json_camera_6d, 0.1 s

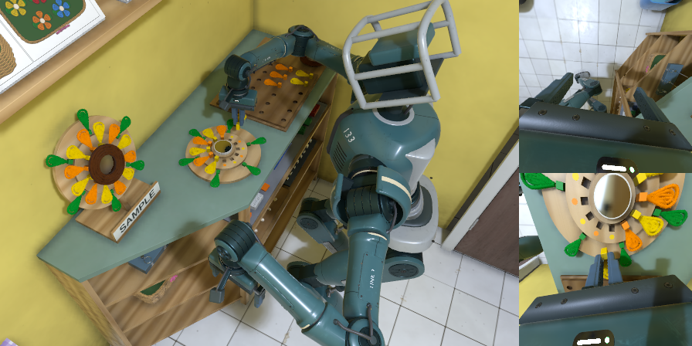R -67 -168 1367, -2 63 78, -98 -18 12, 10. L -50 255 954, -2 62 78, -80 -48 36, 110. Base. Camera 1840, 3 -63 -78
{"right": {"position": [-0.067, -0.168, 1.367], "rotation": [-0.212, 0.755, -0.620, -0.977, -0.179, 0.116], "gripper": 0.010}, "left": {"position": [-0.050, 0.255, 0.954], "rotation": [-0.600, 0.619, -0.507, -0.799, -0.483, 0.358], "gripper": 0.110}, "base": [0.000, 0.000, 0.000]}

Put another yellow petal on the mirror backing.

{"right": {"position": [-0.089, -0.148, 1.357], "rotation": [-0.367, 0.712, -0.599, -0.930, -0.305, 0.207], "gripper": 0.000}, "left": {"position": [-0.050, 0.255, 0.954], "rotation": [-0.600, 0.620, -0.506, -0.799, -0.483, 0.357], "gripper": 0.110}, "base": [0.000, 0.000, 0.000]}
